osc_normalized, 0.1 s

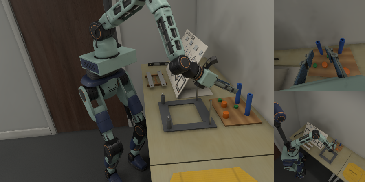R 663 219 103, 39 74 -54, 88 -47 0, 50. Base. Camera 1054 -613 566, -70 55 -46, 66 75 -11

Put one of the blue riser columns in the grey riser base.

[0.023, 0.037, -0.032, 0.002, 0.010, 0.000, 0.27, 0.000, 0.000, 0.000]
